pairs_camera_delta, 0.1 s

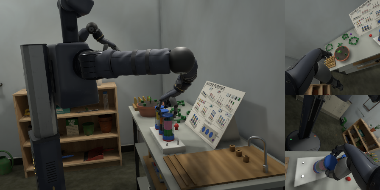R 124 98 1217, 5 98 19, -91 -3 42, 49, tips 15 14 124, 24 78 125, 6 78 125, -10 41 58, -21 40 52. L -207 -242 1628, 5 98 20, -93 12 -34, 96, tips 15 12 123, 21 -106 124, 4 -106 125, -13 -107 122, -28 -104 102. Base. Camera 502, -5 -98 -20

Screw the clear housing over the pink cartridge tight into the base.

R: position x=+0 y=+1 z=+0 rotation rx=+1.3 ry=+25.0 rz=+5.0 grip=-15 thumb thumb_x=+2 thumb_y=+17 thumb_z=-3 index index_x=-1 index_y=-9 index_z=-1 middle middle_x=+0 middle_y=-9 middle_z=-2 ring ring_x=+0 ring_y=+0 ring_z=-1 little little_x=+0 little_y=+1 little_z=-1 | L: position x=+0 y=+0 z=+0
